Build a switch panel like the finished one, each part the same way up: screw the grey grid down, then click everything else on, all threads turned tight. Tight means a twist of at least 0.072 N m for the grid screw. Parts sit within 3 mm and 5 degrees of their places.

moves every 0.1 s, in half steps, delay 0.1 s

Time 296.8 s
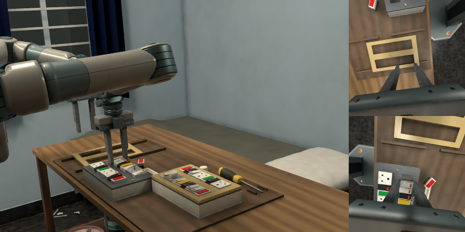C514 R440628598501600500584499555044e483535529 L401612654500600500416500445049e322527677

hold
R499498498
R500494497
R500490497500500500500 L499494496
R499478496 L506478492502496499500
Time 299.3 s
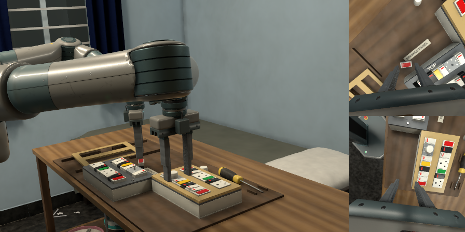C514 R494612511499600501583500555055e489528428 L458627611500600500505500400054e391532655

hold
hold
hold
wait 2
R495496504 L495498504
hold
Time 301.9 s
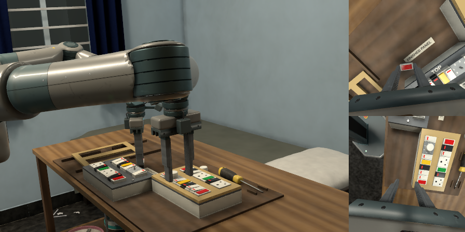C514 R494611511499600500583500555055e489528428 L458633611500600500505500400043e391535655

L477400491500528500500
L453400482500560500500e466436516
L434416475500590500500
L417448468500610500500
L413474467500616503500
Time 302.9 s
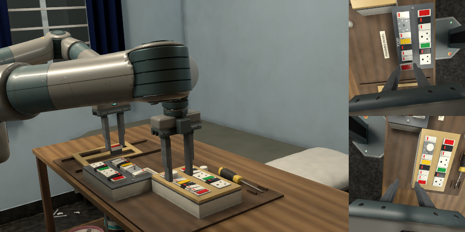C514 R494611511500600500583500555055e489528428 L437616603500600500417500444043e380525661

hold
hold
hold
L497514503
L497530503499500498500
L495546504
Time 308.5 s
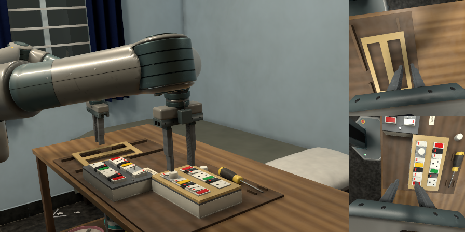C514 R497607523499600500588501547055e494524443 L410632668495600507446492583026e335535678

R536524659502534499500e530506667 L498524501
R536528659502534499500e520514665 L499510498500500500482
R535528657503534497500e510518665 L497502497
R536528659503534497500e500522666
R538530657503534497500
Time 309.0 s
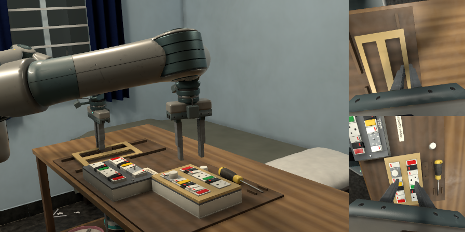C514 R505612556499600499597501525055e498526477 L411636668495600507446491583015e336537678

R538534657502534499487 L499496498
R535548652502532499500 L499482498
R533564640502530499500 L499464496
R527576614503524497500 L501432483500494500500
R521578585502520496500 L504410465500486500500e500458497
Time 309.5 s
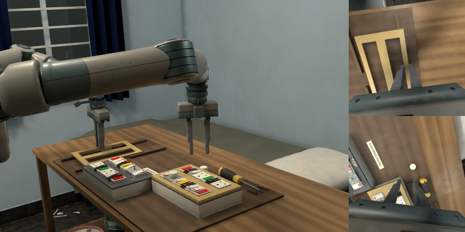C514 R513622587498600499600502502042e493536509 L410633668495600507445492583015e335535678

R513558549 L511410427499468498500e523456493
L517426388499452498500e540458492
L521452358499440498500
L521470347496434498500
L523484343496430498500
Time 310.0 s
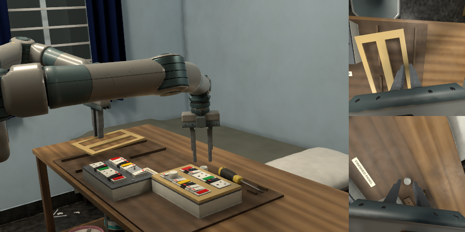C514 R515631596500600499600500496042e490542517 L414619650495600506424492565015e343527676

L525490342495428497500e594492477
L523496340496428495500e600492472
L523496340496428495500e609496464
L523498340498428494500e612496459
L523498340499428496500e622496448
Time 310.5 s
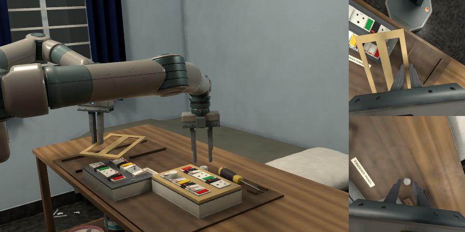C514 R515631596500600500600500496042e490541517 L419618618496600501402495520015e363525670

L523498340499428496500
L525498342499430496500
L525498342499430496500
L523502346499430496500e626510410
L520512364499438496500e610510413
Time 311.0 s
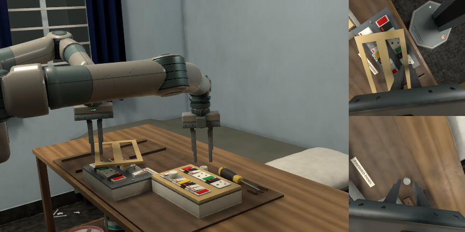C514 R515631596500600500600500496042e490542517 L424618586498600500404498471015e390525655

L515520389499448496500e589518423
L510518428499466496500
hold
hold
hold
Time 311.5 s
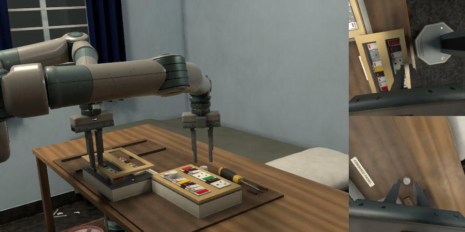C514 R515631596500600500600500496042e490542517 L427621569500600500416500445015e401527645

hold
L499498498
hold
hold
R500498497
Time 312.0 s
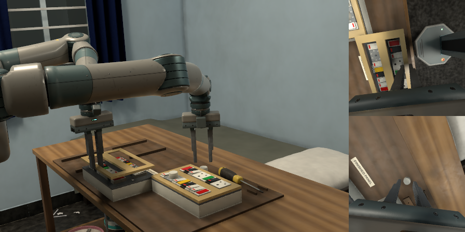C514 R515631596500600500600500496042e490542517 L427621568500600500417500445015e402527645

hold
hold
hold
hold
R497512497 L498504501498500504500
R497526497 L500510503494500508500
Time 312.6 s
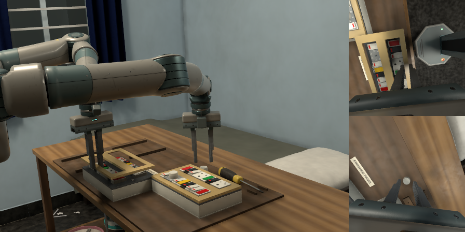C514 R515631595500600500600500496042e490542517 L427621568500600499416500445015e402527645

R497538497 L500518503494500508500
R497540500 L498520501
R497530500 L499518498
L499516498
hold
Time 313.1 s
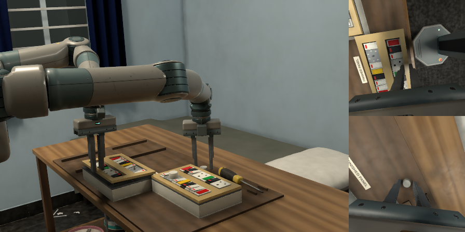C514 R515638595500600500600500496042e489546517 L427625569496600497417495445015e401531646

hold
hold
R499498498500500500477
hold
hold
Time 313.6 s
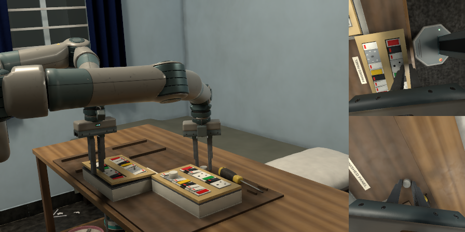C514 R515638595500600500600500496028e489546518 L427626569496600497417495445015e401532646

hold
L499498498500500500510
L499498498500500500506
hold
L497500500
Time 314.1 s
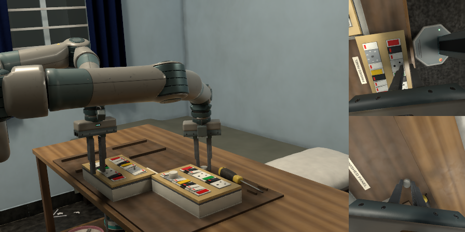C514 R515638595500600500600500496028e489546518 L427626569496600497417495445021e401532646

L497498500
L498486501
L508472506502500499500
L535474523503500497500
L564484540506500495485
L576496548505500493500
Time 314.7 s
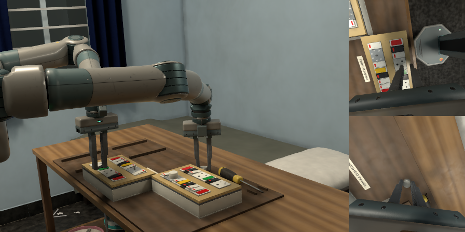C514 R515638595500600500600500496028e489546518 L432622572497600498417497445020e400530647

L572500547505500493500e495498504
L549500532
hold
hold
hold
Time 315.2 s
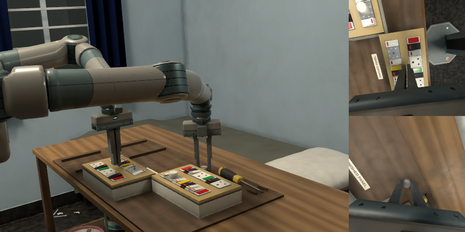C514 R515638595500600500600500496028e489546517 L442622578500600500416500445003e400529647

hold
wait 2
L497512500
L497524500
L497538500
L497540500
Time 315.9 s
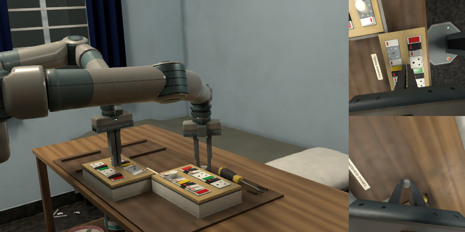C514 R515638595500600500600500496028e489546517 L442626578500600500416500445003e400531647

L497538500
L497536500
L497538500
R500502500
hold
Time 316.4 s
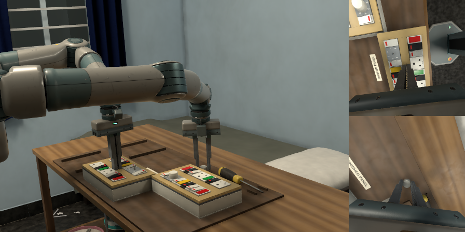C514 R515638595500600500600500496028e489547518 L442627578501600500417501445003e400533647

hold
L497538500
hold
R500490500 L497528500
R500476500 L497512500
R495448497501498502500 L497494500
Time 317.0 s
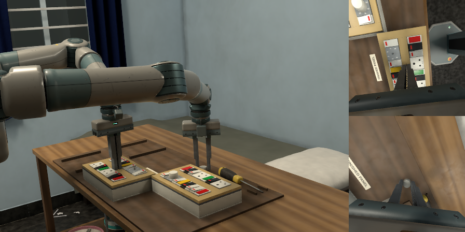C514 R515637595500600500600500496028e489546518 L442627578500600500417500445003e400533647

R484414493501496502500 L497476500
R456398480500486500500 L487458519
R416404464500476500500 L468440549e447458543
R382430451500466500500 L448444587e414456566
R361456443498458501500e515450447 L433458616
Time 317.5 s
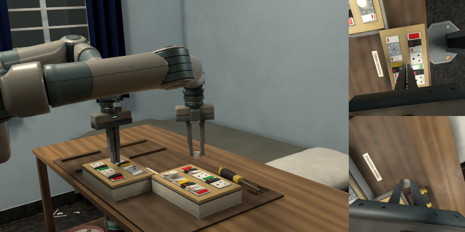C514 R505621591501600501600499507028e493533508 L438620585500600500416500445003e393527652

R353478439497454503500 L426474632
R349490438497454503500 L423482640
R349498438498454501500 L421486642
R347500436500454503500 L421486642e345498568
R356502439500456503500 L421484642e343498556
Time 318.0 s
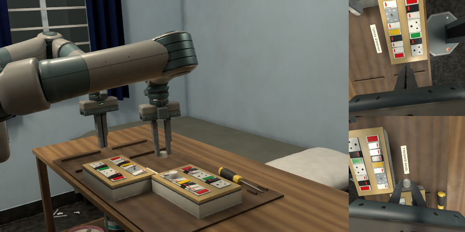C514 R475618579501600501592499538028e495527499 L423616613501600499416500445003e364525670

R372502446500462503500 L421484642e348502544
R405504460498472501500 L421484642501500502536e346506535
R442504476498482501500 L421486642e351512526
L426488632e364516517
L434488617e386514508
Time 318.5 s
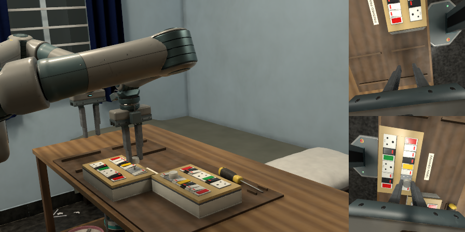C514 R457618572501600500584499555028e495525500 L407613642500600499416500445039e331526677

L451490584e419512504
L471492549e456504501
hold
hold
R500498497
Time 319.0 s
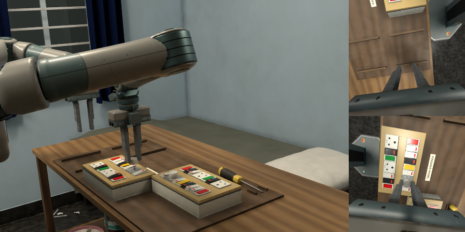C514 R457619572500600500583500555028e495526500 L401612653500600500416500445039e321527677

hold
R499500498
R500510497
R500522497
R502534496
R500538497
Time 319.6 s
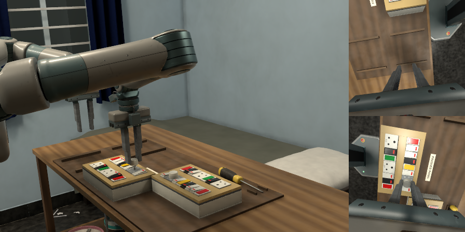C514 R457621572500600500583500555028e495528500 L401612654500600500416500445039e321527677

R500536497
R499530498e499516508
R499524498
L500500500
hold
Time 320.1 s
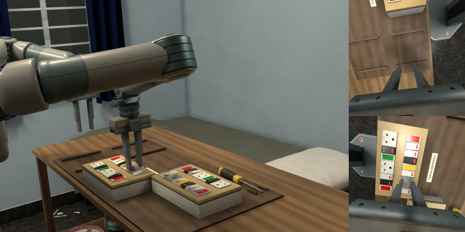C514 R457624571501600500583499555028e495529501 L401611653500600500416500445039e321527677

hold
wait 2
R499512498
R497504497
R499502498
R499500498500500500514
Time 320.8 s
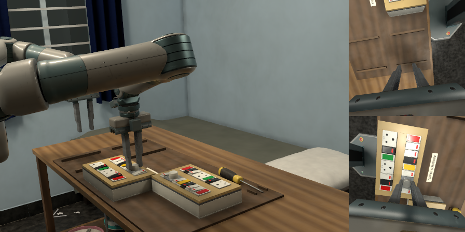C514 R457624571500600500583500555028e495529501 L401612654500600500416500445039e321528677

hold
R497496497
hold
R499492496
R500482497
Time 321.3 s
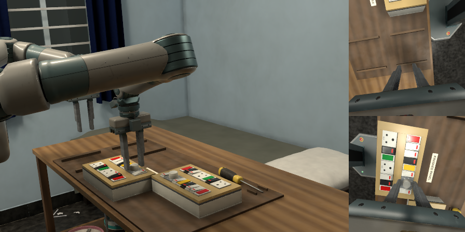C514 R457624572500600500583500555042e495528501 L401612654500600500416500445039e321527677

R499464496
R491436492
R481412484
R465396475
R453394467500500500518e490432482
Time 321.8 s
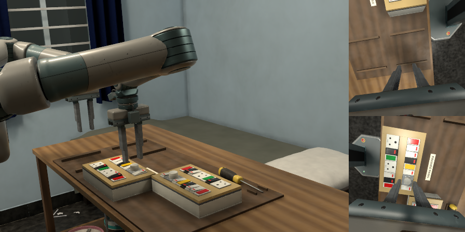C514 R455613570500600500583499555042e494521498 L401612654500600500416500445039e321527677

R450404464e488434484
R456420467e488444486
R469448476e492464491
hold
hold
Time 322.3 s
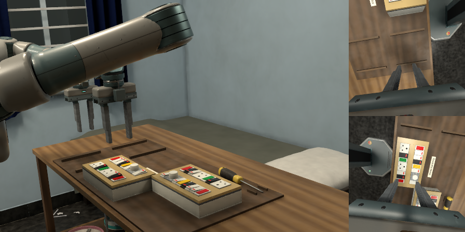C514 R447597565501600500583499555060e492510496 L401612654500600500416500445039e321527677

hold
hold
hold
hold
hold
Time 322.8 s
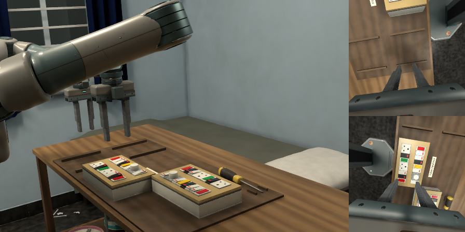C514 R447596564500600500583500555060e492510496 L401612654500600500416500445039e321527677

hold
hold
R500500497
hold
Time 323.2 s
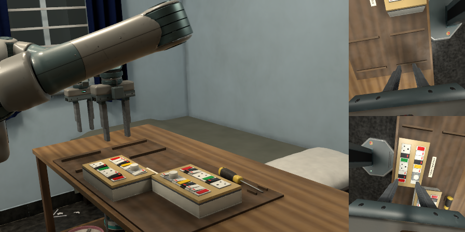C514 R447597565500600500583500555060e492510496 L401612654500600500416500445039e321527677

hold
hold
hold
hold
hold
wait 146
done
